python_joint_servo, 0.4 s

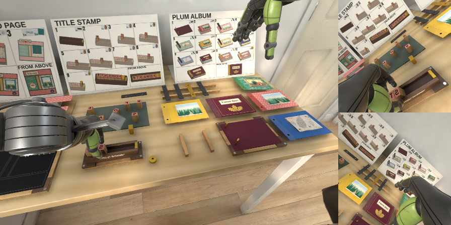R joints 99 60 -43 104 -99 115 -143, 420 -327 278, 0 0 -100, 100 0 0, 96, tips 15 -12 123, 21 106 124, 4 106 125, -13 107 122, -28 104 102. L joints 107 39 -96 133 65 -84 92, 398 85 53, 0 -1 -100, -100 8 0, 18, tips 15 -23 124, 15 -69 125, 7 -43 67, -10 -40 61, -22 -40 55. Torso joints 262. Base. Camera 101 -25 417, 70 -21 -68, -28 -96 0
right.servo_j([1.728, 1.039, -0.744, 1.821, -1.723, 2.007, -2.494])
right.gripper.move(0.096)
right.move_thumb(0.015, -0.012, 0.123)
right.move_index(0.021, 0.106, 0.124)
right.move_middle(0.004, 0.106, 0.125)
right.move_ring(-0.013, 0.107, 0.122)
right.move_little(-0.028, 0.104, 0.102)
left.servo_j([1.863, 0.682, -1.680, 2.324, 1.136, -1.464, 1.611])
left.gripper.move(0.018)
left.move_thumb(0.015, -0.023, 0.124)
left.move_index(0.015, -0.069, 0.125)
left.move_middle(0.007, -0.043, 0.067)
left.move_ring(-0.010, -0.040, 0.061)
left.move_little(-0.022, -0.040, 0.055)
torso.move(0.262)
base.move(0.000, 0.000, 0.000)

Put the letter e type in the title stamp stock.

right.servo_j([1.729, 1.038, -0.744, 1.820, -1.723, 2.008, -2.494])
left.servo_j([1.908, 0.683, -1.672, 2.314, 1.188, -1.460, 1.596])
left.gripper.move(0.016)
left.move_thumb(0.015, -0.025, 0.124)
left.move_index(0.015, -0.069, 0.126)
left.move_middle(0.006, -0.043, 0.074)
left.move_ring(-0.010, -0.040, 0.064)
left.move_little(-0.022, -0.040, 0.058)
